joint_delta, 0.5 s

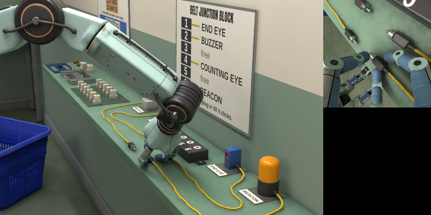R joints 30 57 63 40 81 44, 539 -157 22, 1 67 -74, -2 -74 -67, 27, tips 0 -22 147, 19 11 147, -19 11 147. Torso joints 266. Base. Camera 36 -1196 509, 44 85 -30, 89 -46 0

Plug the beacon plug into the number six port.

R499508497501496497482t500510500i493496500m508496500 B500500500
